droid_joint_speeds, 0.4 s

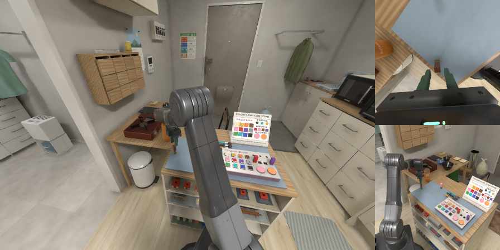R joints -64 44 66 0 71 80, 372 499 108, 0 0 -100, -26 -96 0, 34. Torso joints 335. Base. Camera -96 55 639, 69 50 -52, 58 -81 0

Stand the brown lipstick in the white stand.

[0.00, 0.06, 0.05, 0.00, -0.11, 0.00, 0.69, 0.000, 0.000, 0.000, 0.000]
